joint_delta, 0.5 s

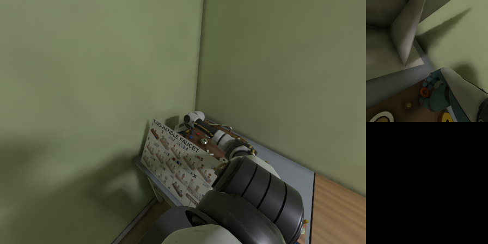R joints 6 49 84 73 -63 -44, 438 -468 25, 0 0 -100, 83 56 0, 25, tips 15 27 125, 24 67 126, 7 66 126, -10 40 66, -21 39 60. Torso joints 440. Base. Head -48 42. Camera 47 -68 689, 50 -55 -67, -74 -67 0

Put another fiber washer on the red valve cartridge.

R493513517507500514481t500510498i499494499m499494498r500500496l501500496 B500500500 E501500
